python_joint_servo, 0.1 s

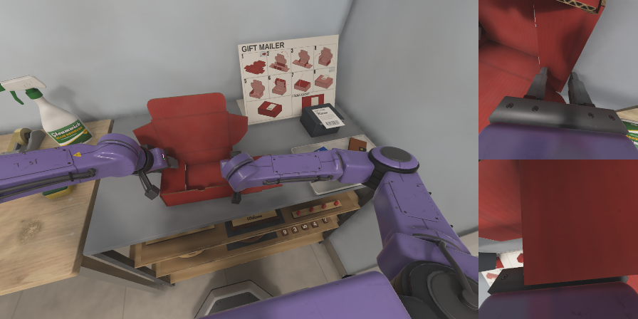R joints 75 39 91 121 -116 -104 120, 522 -85 29, 70 -4 -71, 5 100 0, 7. L joints 124 47 51 120 -88 -52 90, 527 129 65, 47 -24 -85, 5 97 -25, 42. Torso joints 679. Base. Head -12 51. Camera 123 -17 549, 61 -13 -78, -21 -98 0
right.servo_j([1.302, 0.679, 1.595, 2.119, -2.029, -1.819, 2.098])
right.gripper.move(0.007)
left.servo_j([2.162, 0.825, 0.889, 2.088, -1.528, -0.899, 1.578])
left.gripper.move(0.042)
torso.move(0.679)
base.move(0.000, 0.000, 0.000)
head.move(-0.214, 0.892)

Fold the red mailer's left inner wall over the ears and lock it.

right.servo_j([1.298, 0.678, 1.590, 2.119, -2.044, -1.816, 2.101])
right.gripper.move(0.000)
left.servo_j([2.165, 0.664, 0.817, 2.162, -1.862, -1.087, 1.976])
left.gripper.move(0.039)
head.move(-0.212, 0.892)
